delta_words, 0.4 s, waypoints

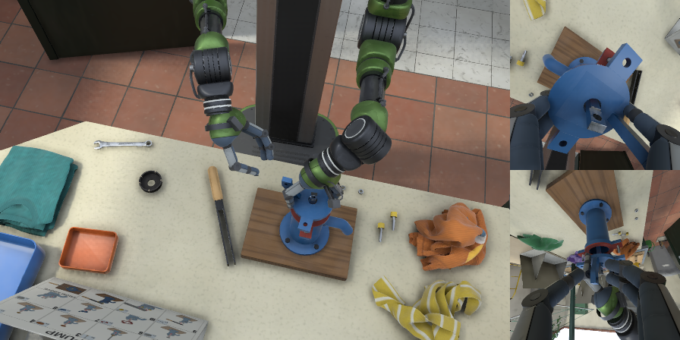R 18 980 527, 63 67 -40, 55 -1 84, 29, tips 0 -24 145, 12 22 146, -12 23 147. L 133 1053 466, -11 99 -9, -96 -13 -23, 66, tips 0 43 143, 12 -42 145, -12 -39 145. Camera 1277, 1 89 46, 100 -1 0

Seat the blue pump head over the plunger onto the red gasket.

R right 19 down 13 near 3 tipnear 1 ccw 9 tipright 1 open 1i500500500m500500500 L down 9 away 1 cw 2 tipright 1 close 16t500471494i500521498m500515499
